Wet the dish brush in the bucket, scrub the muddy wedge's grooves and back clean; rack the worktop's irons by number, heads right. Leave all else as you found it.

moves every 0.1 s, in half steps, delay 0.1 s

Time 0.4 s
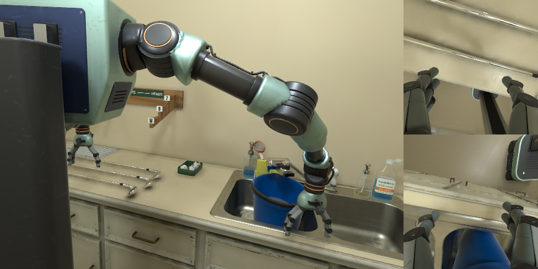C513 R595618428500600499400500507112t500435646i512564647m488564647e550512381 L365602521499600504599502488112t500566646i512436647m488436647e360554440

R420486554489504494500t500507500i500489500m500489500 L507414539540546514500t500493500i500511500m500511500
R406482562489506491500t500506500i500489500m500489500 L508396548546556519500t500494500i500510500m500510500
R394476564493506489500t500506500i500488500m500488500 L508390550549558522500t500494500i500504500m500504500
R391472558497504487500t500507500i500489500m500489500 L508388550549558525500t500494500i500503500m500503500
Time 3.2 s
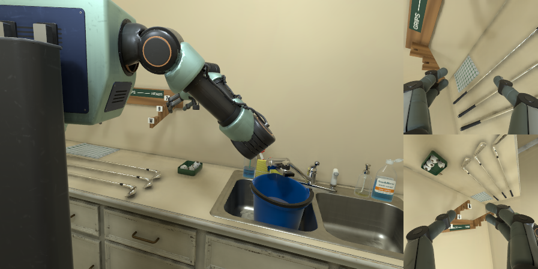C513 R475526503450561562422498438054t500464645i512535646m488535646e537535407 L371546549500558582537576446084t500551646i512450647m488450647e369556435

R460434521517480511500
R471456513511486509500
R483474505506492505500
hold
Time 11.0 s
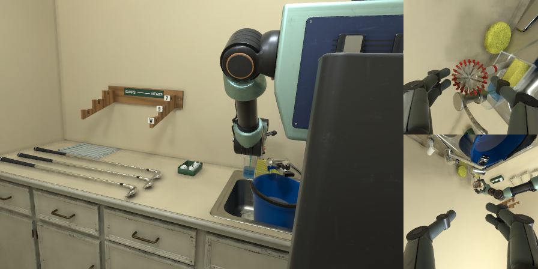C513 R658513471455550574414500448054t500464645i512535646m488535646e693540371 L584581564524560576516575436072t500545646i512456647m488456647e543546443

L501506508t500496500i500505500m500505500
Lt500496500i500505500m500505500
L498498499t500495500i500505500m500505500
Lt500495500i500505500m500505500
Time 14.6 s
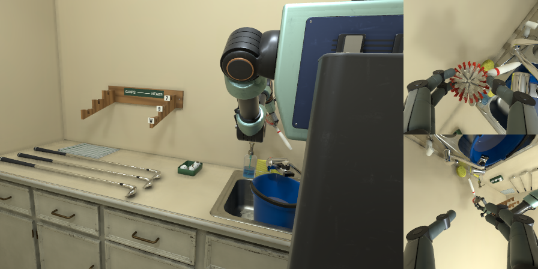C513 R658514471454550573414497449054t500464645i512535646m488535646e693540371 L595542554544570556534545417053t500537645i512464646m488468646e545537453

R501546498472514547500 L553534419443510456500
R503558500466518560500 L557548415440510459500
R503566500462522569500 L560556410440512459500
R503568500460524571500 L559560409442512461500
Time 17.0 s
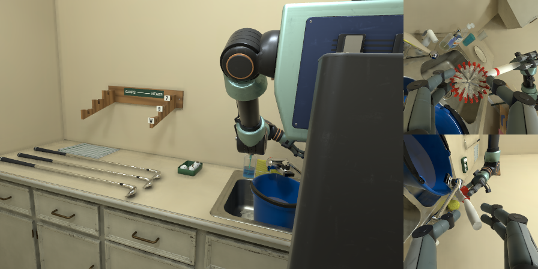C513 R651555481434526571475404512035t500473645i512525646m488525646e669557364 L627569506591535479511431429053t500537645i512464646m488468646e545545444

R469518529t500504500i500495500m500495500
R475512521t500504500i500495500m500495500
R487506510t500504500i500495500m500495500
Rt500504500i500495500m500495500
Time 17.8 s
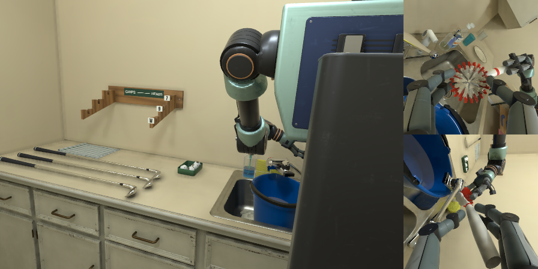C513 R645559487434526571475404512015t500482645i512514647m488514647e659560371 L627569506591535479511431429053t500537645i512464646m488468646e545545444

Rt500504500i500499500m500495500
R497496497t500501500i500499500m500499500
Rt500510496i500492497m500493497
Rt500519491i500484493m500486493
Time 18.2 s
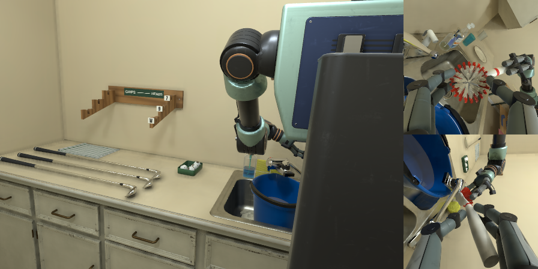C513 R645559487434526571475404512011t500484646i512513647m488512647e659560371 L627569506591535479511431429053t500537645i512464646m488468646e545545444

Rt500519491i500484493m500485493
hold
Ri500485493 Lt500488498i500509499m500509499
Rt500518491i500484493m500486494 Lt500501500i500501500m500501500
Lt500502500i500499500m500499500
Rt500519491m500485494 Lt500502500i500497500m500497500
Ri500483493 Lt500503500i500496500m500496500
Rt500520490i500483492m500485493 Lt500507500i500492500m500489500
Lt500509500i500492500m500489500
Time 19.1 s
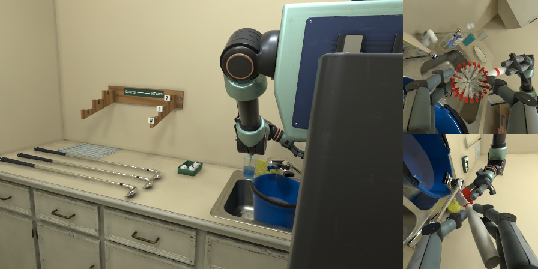C513 R645559487434526571475404512007t500486645i512511646m488510646e659560371 L627569506591535479510431429059t500540645i512462647m488465647e545545444

Lt500506500
Ri500482492m500485493 Lt500502500i500497500
hold
L494496498
Rt500521490m500484493 L487492500
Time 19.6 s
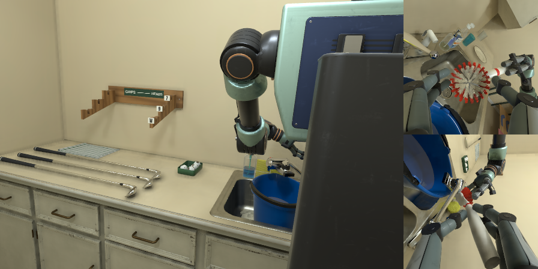C513 R645559487434526571475404512007t500486645i512511646m488509646e659560371 L627569506591535479510431429076t500547645i512454647m488455647e545545444

L472488503
Rt500522489i500481491m500483492 L455482507
R498494493497502500500 L443478513502502501500
R500490484490506502500t500523488 L435474517506504505500
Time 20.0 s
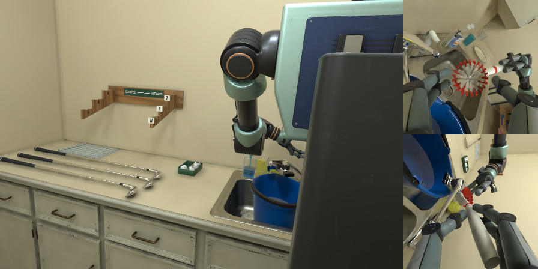C513 R645559487434526571475404512007t500486645i512511646m488509646e659560371 L622567507591535479511431429076t500547645i512454647m488455647e542546444

R503484471479514504500i500480491 L435476522514508511500
R504478457468522505500t500524487i500480490m500482491 L443482529525514520500
R507474444458528504500 L452488533534520531500
R512472435451536504500 L463494537542526540500
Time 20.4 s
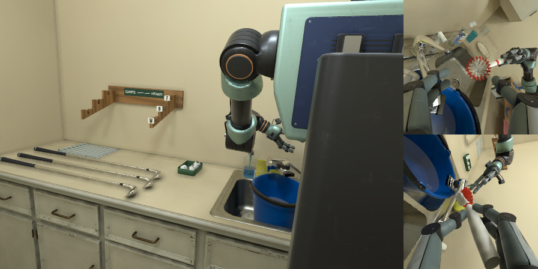C513 R646557482440535572479406528007t500486644i512511646m488509646e660560366 L610563512587545478512439422076t500547645i512454647m488455647e536544449

R519476435449540500500 L467498540547528546500
R524486439450544495500 L469498542551532549500
R535502451452546487500 L469500542552532550500
R546518463454546481500 L467500540552532550500
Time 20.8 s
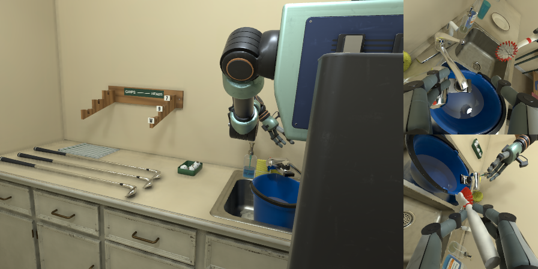C513 R650553469460559570491422562006t500487644i512511646m488509646e663560361 L602564521565574482508470405076t500547645i512454647m488455647e541535456

R553528473458542476500 L467500540551532552500
R552534480460538473500 L467500540550532553500
R543530488469528475500 L469500534545530549500
R532524492477518481500 L473500530540528543500
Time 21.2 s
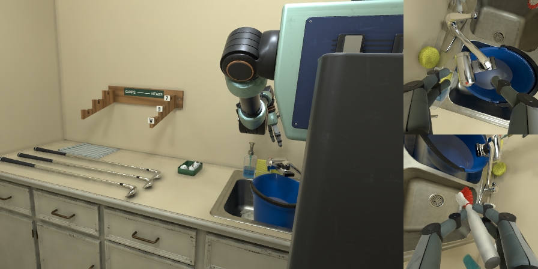C513 R661559463490582556503444582006t500487644i512511646m488509646e653561370 L595564530532595502490505401076t500547645i512454647m488455647e549531457

R519514495484510487500 L477500522532522534500
L486500514522514523500
L491498508514508514500
hold
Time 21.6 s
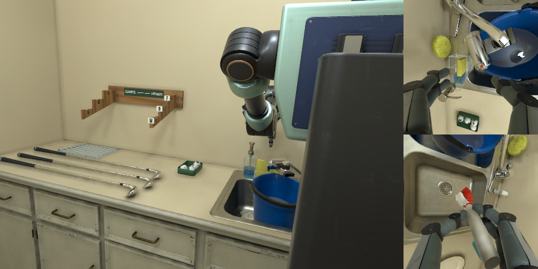C513 R666562462503588547506453588006t500487644i512511646m488509646e646561376 L590565536510597520471522407076t500547645i512454647m488455647e554532454

hold
hold
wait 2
L498500496
hold
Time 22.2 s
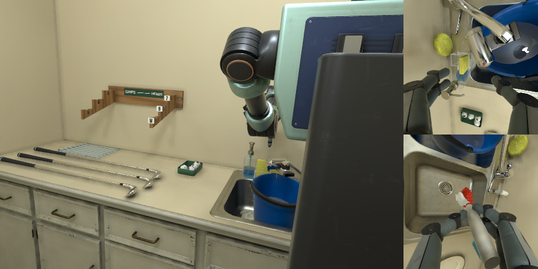C513 R666562462503588547506453588006t500487644i512511646m488509646e645561376 L589565537508597523469524408076t500547645i512454647m488455647e555532453

hold
hold
B499502500
B496509500
B492520500
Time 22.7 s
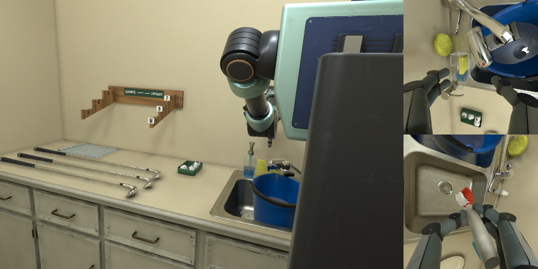C513 R666562462503588547506453588006t500487644i512511646m488509646e645561376 L589565536508597522469524408076t500547645i512454647m488455647e555532453

R493496497 L493498497500500500500 B487532500
B482542500
B479551500
B476558499
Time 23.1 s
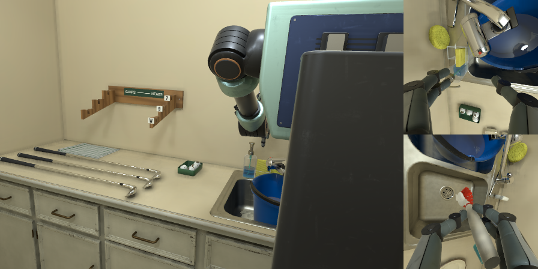C513 R655563461503588547506453588006t500487644i512511646m488509646e632561375 L578565536507597522469524408076t500547645i512454647m488455647e543532452

B474563499
B473565499
B474564500
B474564500
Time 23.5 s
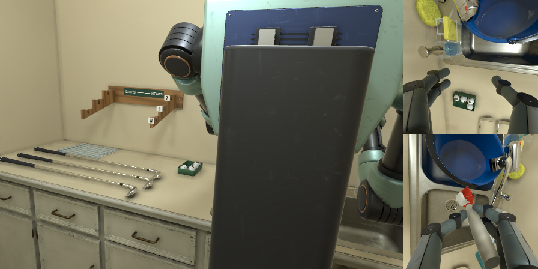C513 R627562459503588547506453588006t500487644i512511646m488509646e606561373 L550565534508597522469524408076t500547645i512454647m488455647e516532450

B475560500
B477555500
B479550500
B483541500
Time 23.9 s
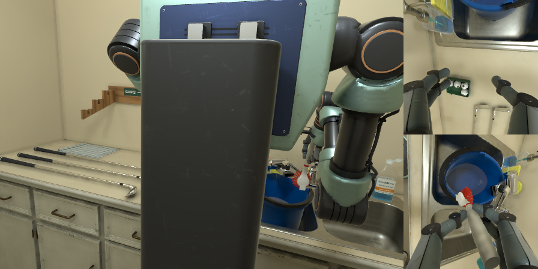C513 R600562458503588547506453588006t500487644i512511646m488509646e579561372 L523565532508597522469524408076t500547645i512454647m488455647e489532449

B487530500
B491521500
B496510500
hold
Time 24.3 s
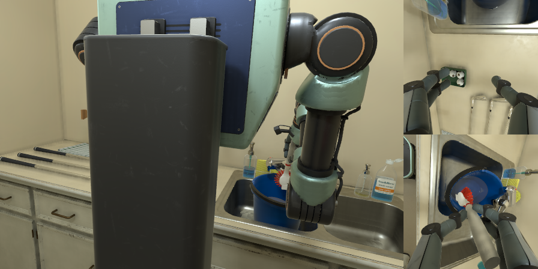C513 R584562457504588547506453588006t500487644i512511646m488509646e565561371 L508565531508597522469524408076t500547645i512454647m488455647e475532448

hold
hold
hold
hold
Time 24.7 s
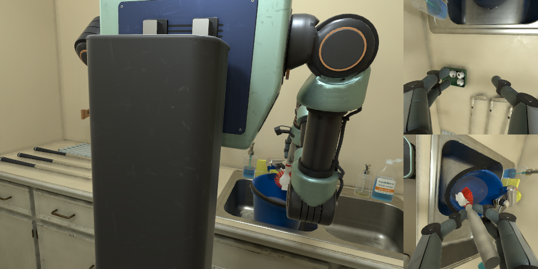C513 R585563457503588547506453588006t500487644i512511646m488509646e564561371 L509565531508597522469524408076t500547645i512454647m488455647e474532448

hold
hold
hold
hold
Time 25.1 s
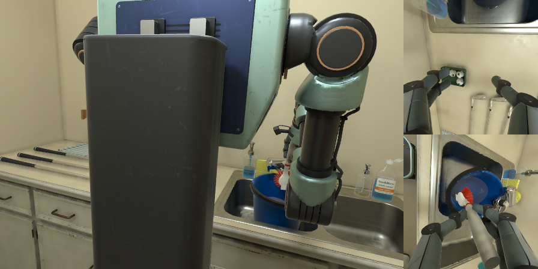C513 R584562456503588547506453588006t500487644i512511646m488509646e564561371 L508565531508597522469524408076t500547645i512454647m488455647e474532448

hold
R501508506
R501522514497500500500
R506542528493500499500
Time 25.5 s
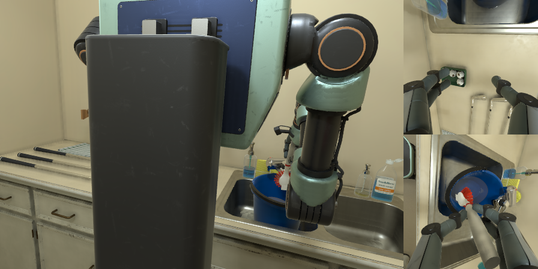C513 R585563457503588547506453588006t500487644i512511646m488509646e564561371 L509565531508597522469524408076t500547645i512454647m488455647e474532448

R512558543492500501500
R514574553490500500500
R516580557490500500500
R514580555490498500500
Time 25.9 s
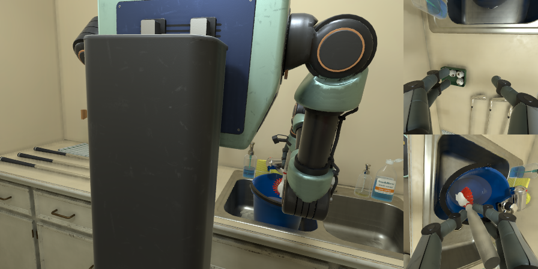C513 R587575465503591541506459591006t500487644i512511646m488509646e563560375 L508565531508597522469524408076t500547645i512454647m488455647e474532448

R516580554489500501500
R514582550490500500500
R512586543490500500500
R508592535492500501500
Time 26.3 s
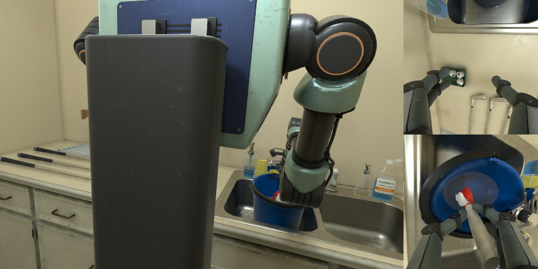C513 R590592477502594533506467594006t500487644i512511646m488509646e564557384 L508565531508597522469524408076t500547645i512454647m488455647e474532447

R506596528492500501500
R502590523493500499500
R502582520493500499500
R501560514t500523488i500479490
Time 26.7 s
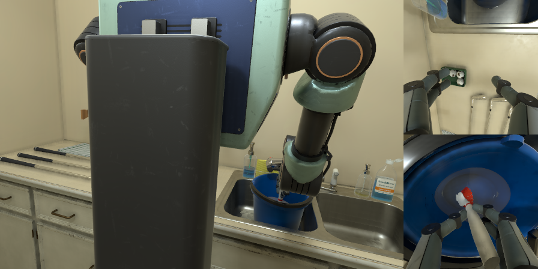C513 R592612483501596527506473596006t500487644i512511646m488509646e566553391 L508565531508597522469524408076t500547645i512454647m488455647e474532447

R502540507497500500500
R499518502
hold
hold
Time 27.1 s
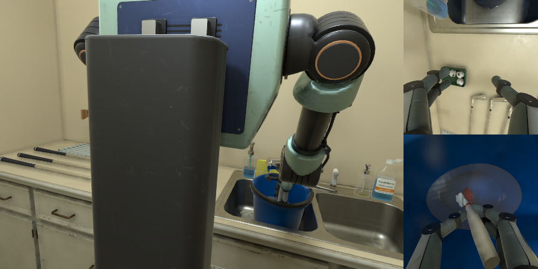C513 R592622486501597524506476597006t500487644i512511646m488509646e568550396 L508565531508597522469524408076t500547645i512454647m488455647e474532447

R500498497
R500498497
R500496497 L498500499t500496500i500504500m500504500
R499486494 L498506499t500495500i500505500m500505500
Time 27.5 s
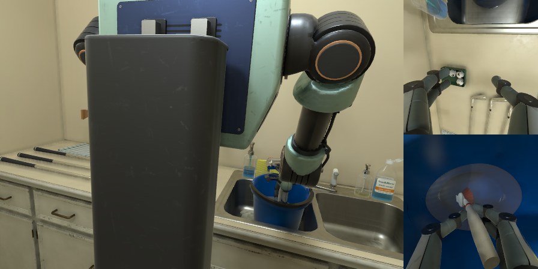C513 R592622485501597524506476597006t500487644i512511646m488509646e567550396 L508565531508597522469524408076t500547645i512454647m488455647e474532447

R499472492503500500500 L500514497t500495500m500505500
R497450487506500499500 L498522496t500495500i500505500m500505500
R495432481506500499500 L498524496t500495500i500505500m500505500
R495414475508500499500 L498522499t500495500i500505500m500505500
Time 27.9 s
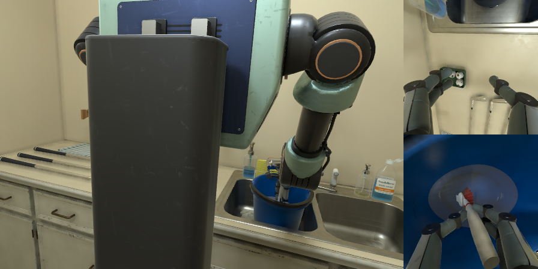C513 R592617484501597526506474596006t500487644i512511646m488509646e567552393 L508568531508597522469524408066t500542645i512459647m488459647e474533447

R494404472508500499500 L498518499t500495500i500505500m500505500
R494398469511500499500 L498512499t500495500i500505500m500505500
R494396469513500500500 Lt500495500i500505500m500505500
R494398467514500499500 Lt500495500i500505500m500505500
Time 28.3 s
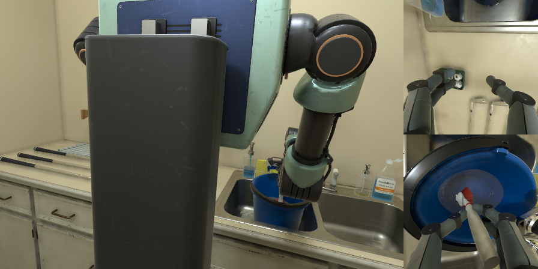C513 R591598479502595532506468594006t500487644i512511646m488509646e565556386 L508572531508597522469524408054t500536645i512465647m488465647e473534446

R494398467516500500500 Lt500495500i500505500m500505500
R491408470515506504500 L498498496t500495500i500505500m500505500
R489416476511512509500 Lt500495500i500505500m500505500
R484430492505520517500 Lt500495500i500505500m500505500
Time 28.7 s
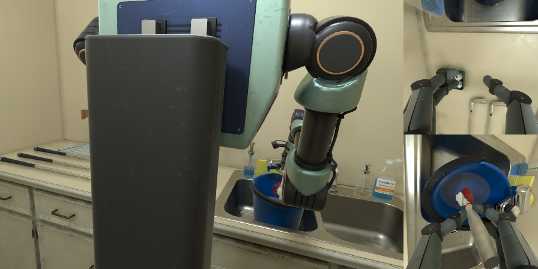C513 R590578473502591542507458590006t500487644i512511646m488509646e565559380 L508572531508597522469524408043t500530645i512470647m488470647e473534446

R481442508500530526500 Lt500495500i500505500m500505500
R475456524494540536500 Lt500495500i500505500m500505500
R472464531492546542500 Lt500495500i500505500m500505500
R471466533489548542500 Lt500495500i500505500m500505500
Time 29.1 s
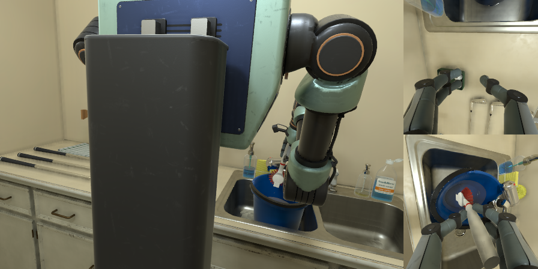C513 R586566474496590543532460586006t500487644i512511646m488509646e567556385 L508573531508597522469524408031t500525645i512476647m488476647e473534446

R472466531489548542500 Lt500495500i500505500m500505500
R471464533486550543500 Lt500495500i500505500m500505500
R469466532486550543500 Lt500495500i500505500m500505500
R469466532484550541500 Lt500495500i500505500m500505500
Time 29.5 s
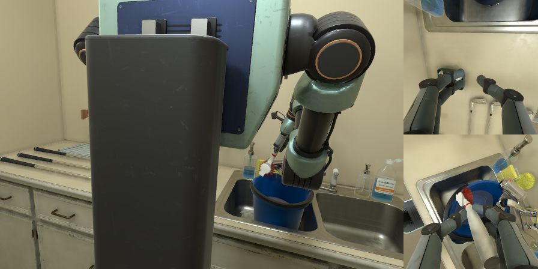C513 R580560481483590539568483571006t500487644i512511646m488509646e568551395 L508573531508597522469524408020t500519645i512481647m488482647e473534446

R471466533484550541500 Lt500495500i500505500m500505500
R471466533484548541500 Lt500495500i500505500m500505500
R469466532484548541500 Lt500495500i500505500m500505500
R469464532483550540500 Lt500495500i500506500m500505500
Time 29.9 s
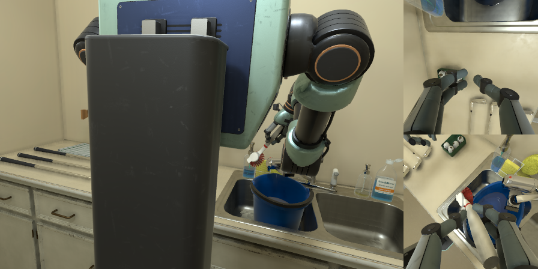C513 R574553489470588537589513543006t500487644i512511646m488509646e570545403 L508573531508597522469524408009t500513645i512487647m488487647e473534446

R470464530483548540500 Lt500495500i500506500m500505500
R473466527484544536500 Lt500495500i500506500m500505500
R477474522485536531500 Lt500497499i500503499m500503499
R485480516490526522500 Lt500489495i500509496m500509496
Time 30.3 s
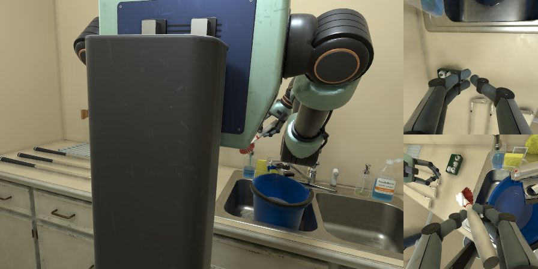C513 R568547495459583539591541509006t500487644i512511646m488509646e570540408 L508573531508597522469524408000t500507645i512493647m488493647e473534446

R490486510495518516500 Lt500481489i500515492m500516492
R495490503498510509500 Lt500476485i500519490m500519490
R497496497 Lt500484490i500514493m500514493
Lt500491495i500508496m500508496
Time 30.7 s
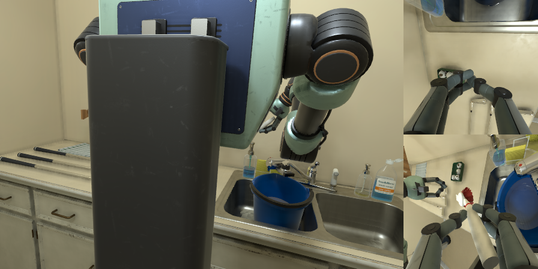C513 R565544498454579540585552494006t500487644i512511646m488509646e571539410 L508573531508597522469524408000t500501643i512497645m488497645e473534446

Lt500498499i500502499m500502499
Lt500503501i500498501m500498501
B498504500
B494512500
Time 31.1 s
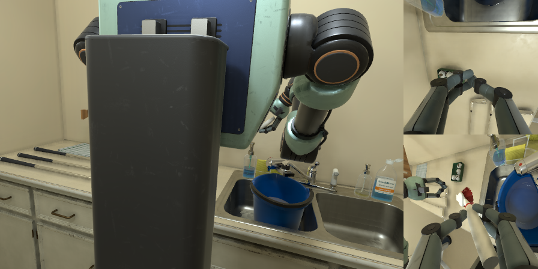C513 R565544498454579540585553494006t500487644i512511646m488509646e571539409 L508573531508597522469524408000t500503644i512496646m488496645e473534446

B489521500
B484530500
B480538500
B477545500
